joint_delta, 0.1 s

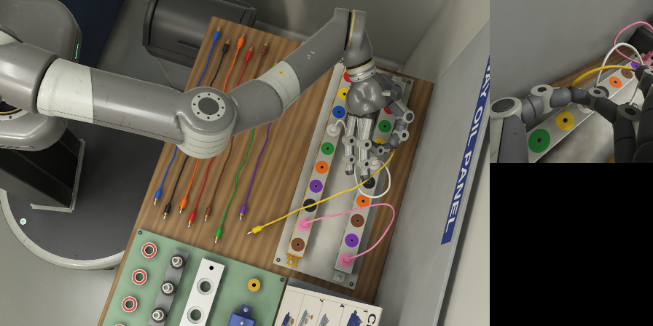R joints 14 96 70 65 76 -117 57, 830 10 78, 47 -73 -50, -78 -60 14, 0, tips 0 -12 158, 30 95 177, 0 6 163, -30 95 177. Torso joints 870. Base. Camera 543 -364 1408, -2 23 -97, 99 10 0

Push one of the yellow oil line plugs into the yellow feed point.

R500500500500500499501500t500505498i500500500m500490494r500499500 B500500500
